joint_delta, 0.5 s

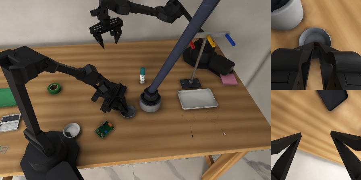R joints 65 44 28 -2 109 69, 289 11 191, 2 -3 -100, 8 100 -3, 66. L joints 73 11 131 58 45 57, 36 120 15, -54 -30 -79, -48 88 -1, 7. Camera -363 401 726, 50 -42 -76, -64 -77 1

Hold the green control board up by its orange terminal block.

R501470549515486357459 L483500457457540540495
